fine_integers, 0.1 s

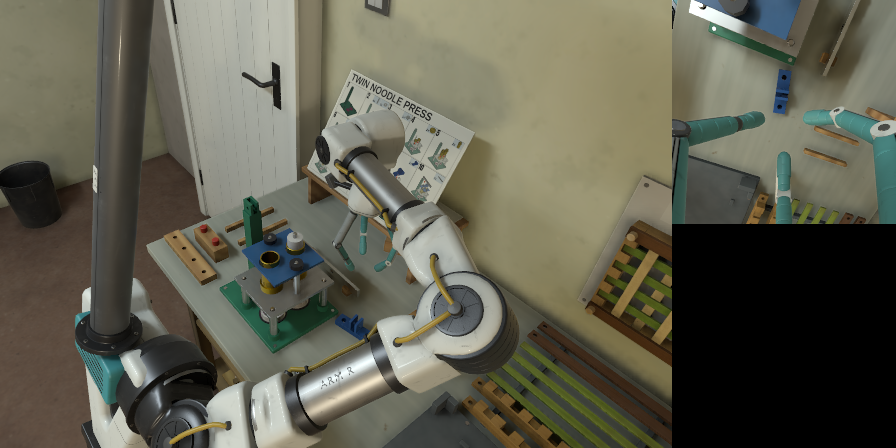R 547 -44 231, 1 1 -100, 99 -16 1, 47, tips 0 -29 199, 26 14 200, -26 15 200. Base. Camera 21 -544 929, 51 57 -64, 77 -64 4
54737,-4434,23070,23907,20345,256,4667,0,-2938,19925,2615,1448,19970,-2589,1502,19964,0,0,0

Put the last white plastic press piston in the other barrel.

57074,-10530,21502,23889,20332,173,4648,0,-2948,19924,2632,1448,19966,-2540,1539,19960,-12,4,0
